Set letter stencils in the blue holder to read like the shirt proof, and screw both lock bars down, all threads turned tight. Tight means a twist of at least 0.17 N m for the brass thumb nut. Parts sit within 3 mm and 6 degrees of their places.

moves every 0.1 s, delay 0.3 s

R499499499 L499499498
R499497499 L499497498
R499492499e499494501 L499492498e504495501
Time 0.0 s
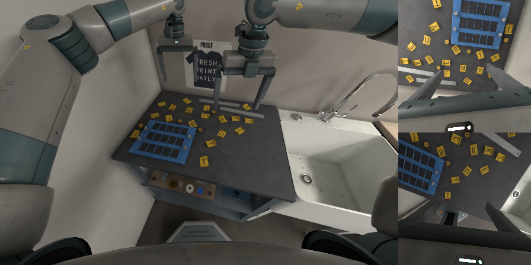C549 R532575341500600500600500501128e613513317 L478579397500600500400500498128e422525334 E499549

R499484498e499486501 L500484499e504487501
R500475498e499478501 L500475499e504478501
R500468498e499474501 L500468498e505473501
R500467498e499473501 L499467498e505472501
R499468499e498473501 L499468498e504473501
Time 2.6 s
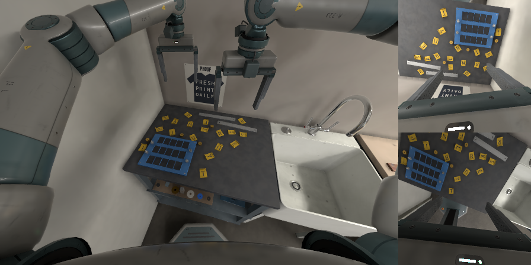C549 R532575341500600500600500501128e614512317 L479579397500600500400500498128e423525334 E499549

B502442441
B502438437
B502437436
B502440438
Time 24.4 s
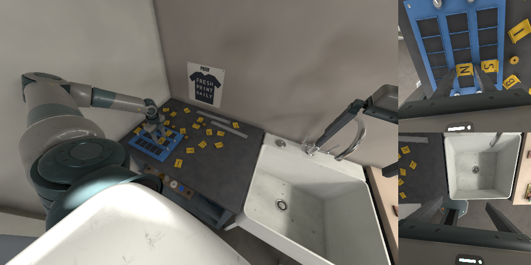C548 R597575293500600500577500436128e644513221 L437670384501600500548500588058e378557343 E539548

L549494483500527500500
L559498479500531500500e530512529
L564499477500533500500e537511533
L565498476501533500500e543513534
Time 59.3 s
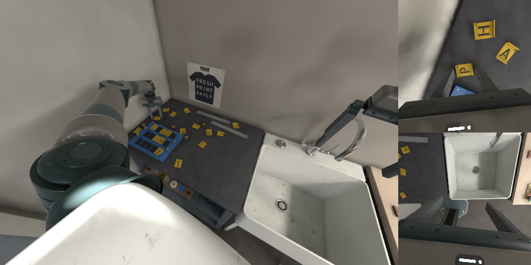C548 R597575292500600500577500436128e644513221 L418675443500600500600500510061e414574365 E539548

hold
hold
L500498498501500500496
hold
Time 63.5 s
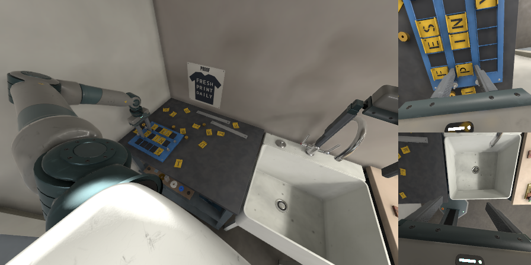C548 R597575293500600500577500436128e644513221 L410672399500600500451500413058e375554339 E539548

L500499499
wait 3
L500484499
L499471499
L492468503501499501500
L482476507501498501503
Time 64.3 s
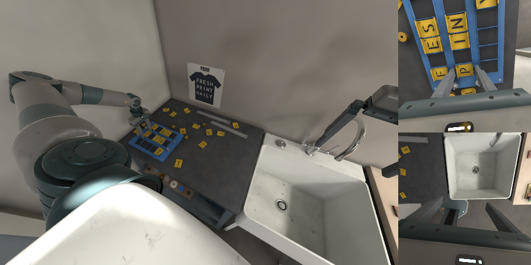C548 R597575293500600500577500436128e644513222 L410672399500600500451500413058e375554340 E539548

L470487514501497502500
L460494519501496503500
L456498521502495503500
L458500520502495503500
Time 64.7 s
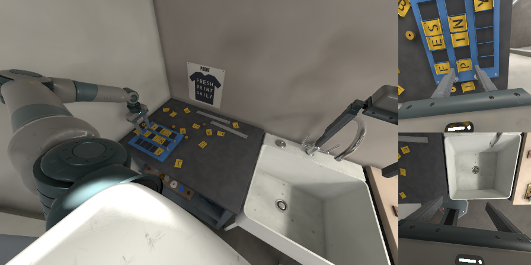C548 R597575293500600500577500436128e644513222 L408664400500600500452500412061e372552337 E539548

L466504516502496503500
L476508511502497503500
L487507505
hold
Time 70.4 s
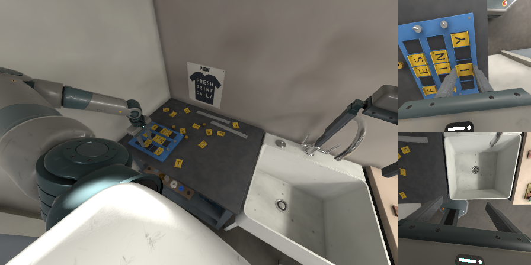C548 R597575293500600500577500436128e644513222 L419664374494600503451500413048e368547330 E539548

L501510498501500500510
L500505498
hold
hold
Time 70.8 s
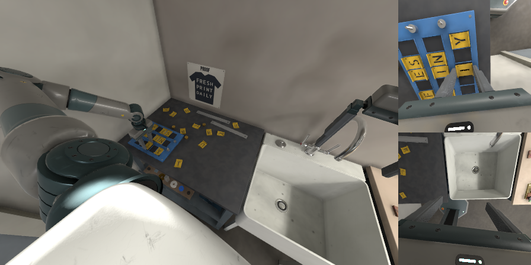C548 R597575293500600500577500436128e644513222 L419670373494600503451500413048e369549333 E539548

hold
hold
L500484499
L502471498
L508468494500499499500
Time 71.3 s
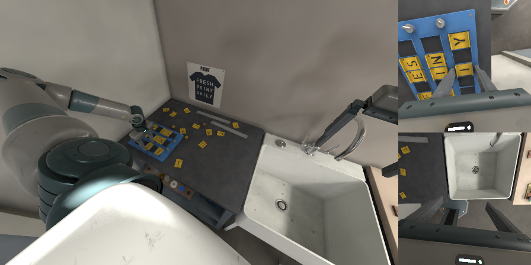C548 R597575293500600500577500436128e644513222 L419672373494600503451500413058e370549334 E539548

L517476488500497499503
L528487482500494499500
L539494477499492499500
L549498472499491498500
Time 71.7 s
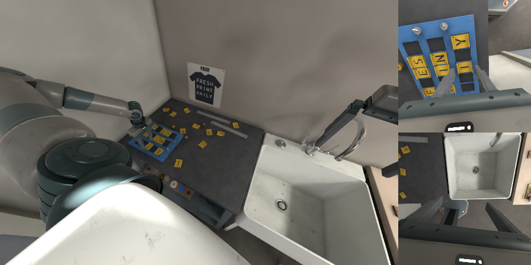C548 R597575293500600500577500436128e644513222 L420664372495600503452500412058e368547331 E539548

L554499468499491498500
L557499465500491498500
L557498464499491498500
L556498465499491498500
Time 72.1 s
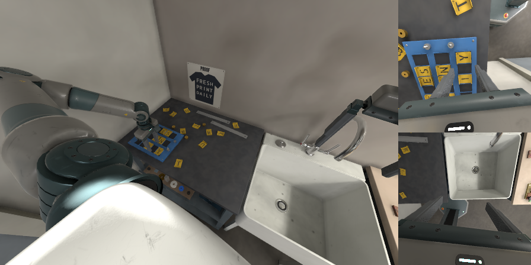C548 R597575293500600500577500436128e644513222 L433662365496600502460501408061e370549333 E539548

L555498467499491498500
L550499470499490498500e533523530
L544500473499490498500
L534504479499492498500
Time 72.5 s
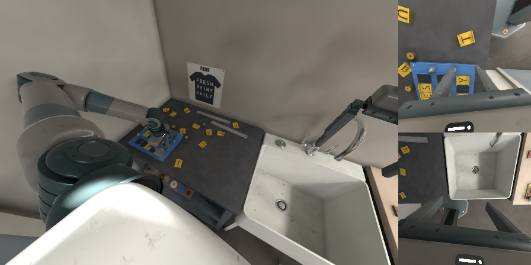C548 R597575293500600500577500436128e644513222 L452662354498600501469501405061e377556342 E539548

L523508484499494498500
L513508490
L506505495500498499500
hold
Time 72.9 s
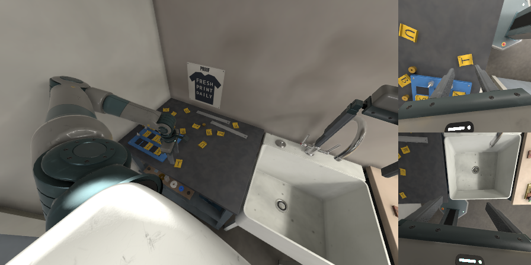C548 R597576293500600500577500436128e644513222 L466663345499600500480500402061e387563351 E539548

hold
hold
L501508499
L501516498
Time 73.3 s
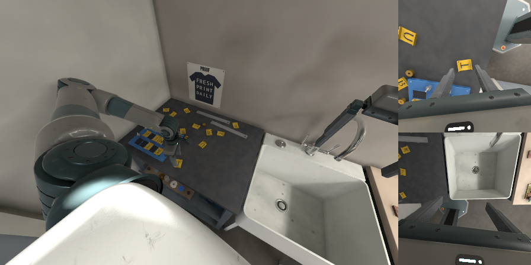C548 R597575293500600500577500436128e644513222 L468665344500600500482500402061e390566353 E539548

L502524498
L502524498
L502519498
L501513499
hold
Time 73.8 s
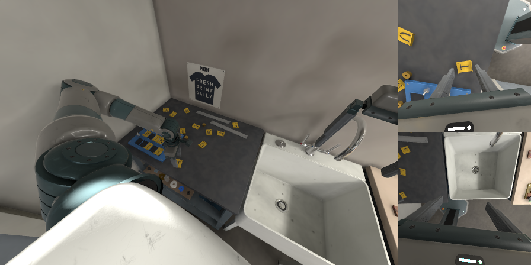C548 R597576293500600500577500436128e644513222 L469670344500600500482500402061e391568354 E539548

hold
hold
L500499498500500500484
hold
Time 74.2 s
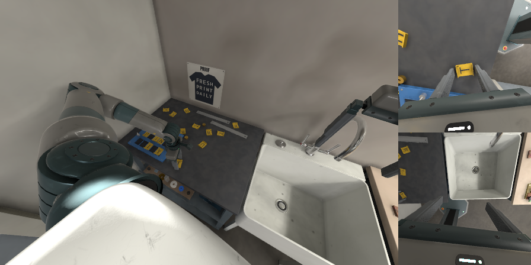C548 R597576293500600500577500436128e644513222 L469675344500600500482500402061e393571354 E539548

hold
hold
L500499499500500500496
hold
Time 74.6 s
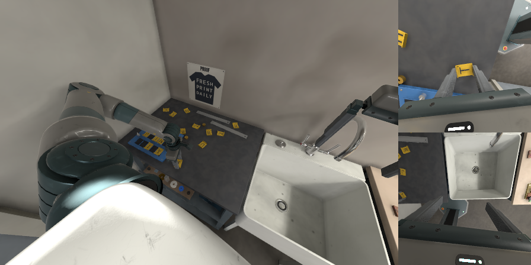C548 R597576293500600500577500436128e644513222 L469675344501600500482500402048e393571354 E539548

hold
L500484499
L499471500
L497463503500502500500
L494466507500504500500
L486474518500507500500
L479482530500509500500
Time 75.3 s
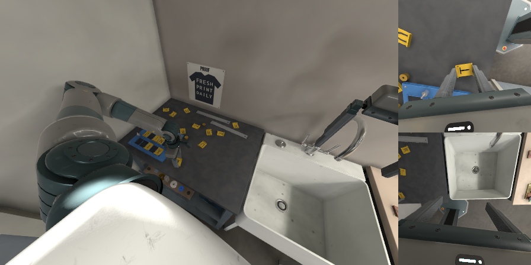C548 R597576293500600500577500436128e644513222 L469670344501600500482500402048e392569354 E539548

L471490542500510500500
L467495549501510500500
L465497551501511500500
L466498550501511500500
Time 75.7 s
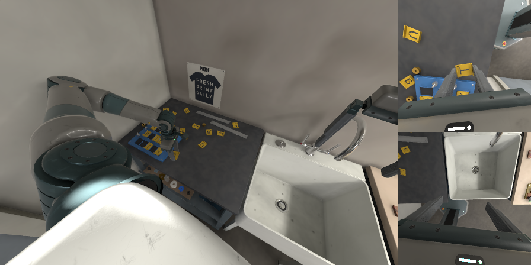C548 R597576293500600500577500436128e644513222 L464662351501600499474500403048e386563350 E539548

L469499546501511500500
L473500541501511501500
L479504530501510501500
L485508520501509501500
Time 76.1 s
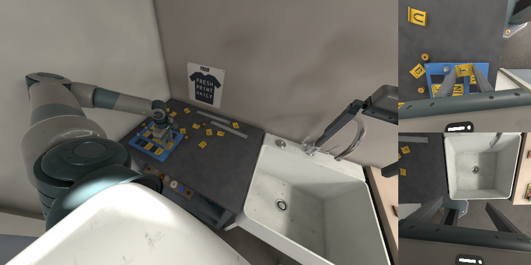C548 R597575293500600500577500436128e644513222 L453661368501600499462500407048e380557345 E539548

L492508510
hold
hold
L500499499
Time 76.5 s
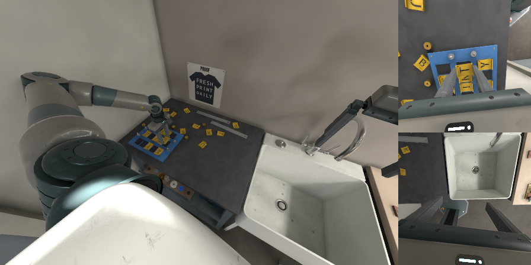C548 R597576293500600500577500436128e644513222 L446663379500600500452500412048e379556344 E539548

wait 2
L501506497
L503514496
L502518496
L502517498
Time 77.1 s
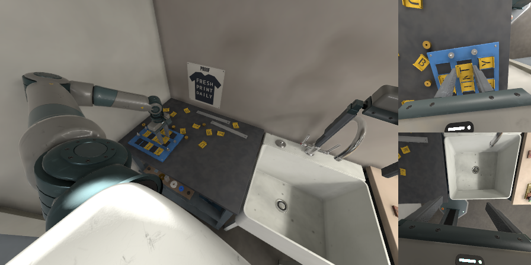C548 R597576293500600500577500436128e644513222 L446664379500600500451500413048e379557344 E539548

L501513499
L500509499500501499510
L500505499
hold
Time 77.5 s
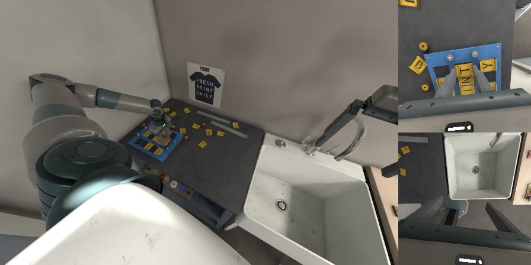C548 R597576293500600500577500436128e644513222 L446669379500600500451500413048e381559345 E539548

L500499498500500500500
hold
hold
hold
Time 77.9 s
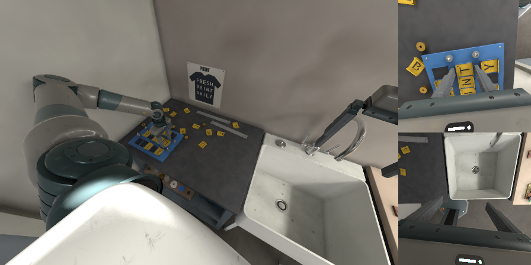C548 R597576293500600500577500436128e644513222 L446672379501600500450500413058e381560346 E539548

L500484499
L501472499
L508468502500498500500
L517476505500496500503
L531486510500493500500
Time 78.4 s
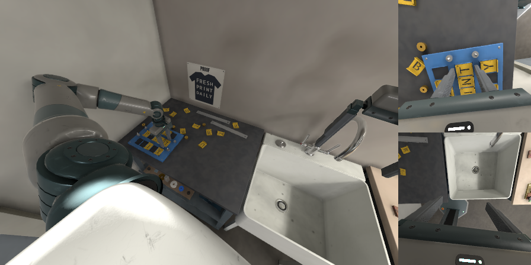C548 R597576293500600500577500436128e644513222 L446670379501600500451500413058e381559346 E539548

L542494515500491500500e530514526
L552498519500489500500e539515532
L558498521500488501500
L561498522501488500500
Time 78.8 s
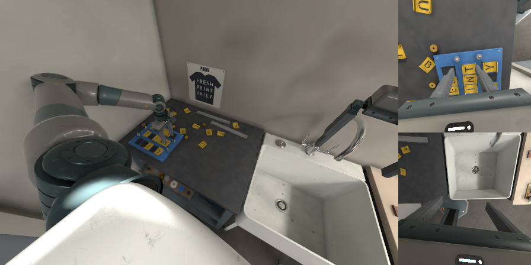C548 R597575293500600500577500436128e644513222 L453662381501600500455500411061e382558347 E539548

L561498521501488500500
L561498522501487500500
L562498522500487500500
L562498522500487500500
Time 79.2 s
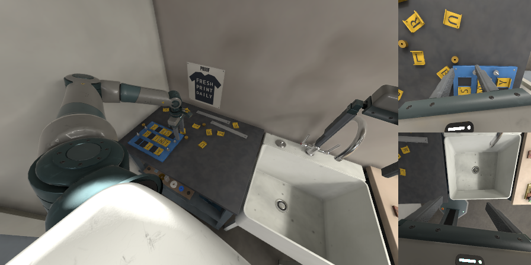C548 R597576293500600500577500436128e644513221 L472662388500600500468500405061e395564357 E539548

L562499522501487500500
L561499521501487500500
L559500520501488500500
L551505518501488500500
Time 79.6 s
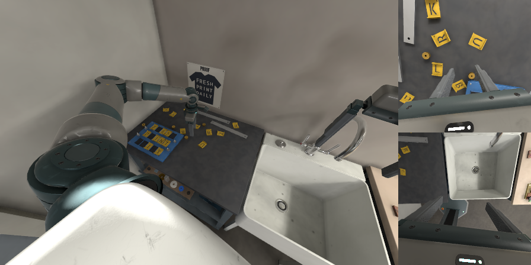C548 R597575293500600500577500436128e644513222 L492662396500600499482499402061e413569366 E539548

L543512515501488500500e550511508
L528519509501490499500
L516521505501492499500
L506516501
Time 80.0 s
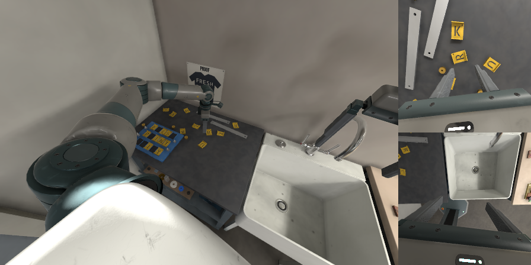C548 R597575292500600500577500436128e644513221 L511663403500600499497499400061e432574371 E539548

hold
hold
hold
L500499499
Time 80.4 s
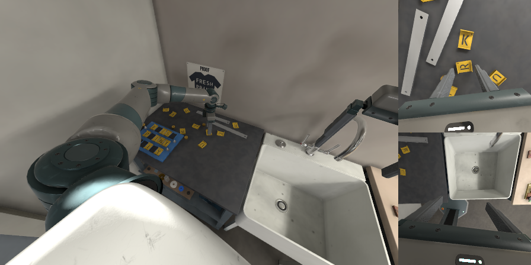C548 R597576292500600500577500436128e644513221 L517670405500600500505500400061e441577372 E539548

hold
L500503499500499500500
L501510499
L502514499
L502513499
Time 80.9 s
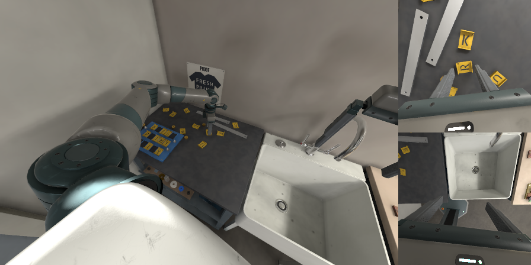C548 R597576292500600500577500436128e644513221 L517670405501600500506500400061e441578372 E539548

L501508499
L500503499
hold
hold
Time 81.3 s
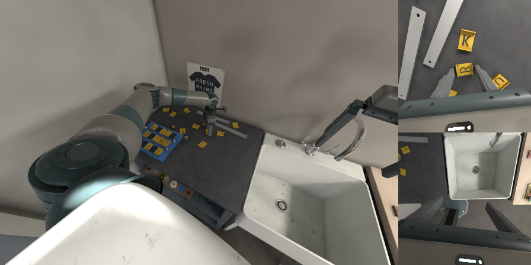C548 R597576292500600500577500436128e644513221 L518675405501600500506500400061e443580371 E539548

L500499499500500500484
hold
hold
hold
hold
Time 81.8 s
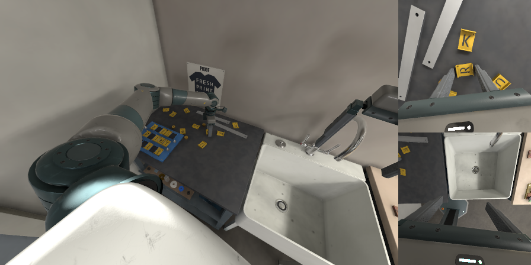C548 R597575292500600500577500436128e644513221 L517675405501600500506500400052e443580371 E539548

L500499498500500500496
hold
hold
L499499499
hold
L498499499
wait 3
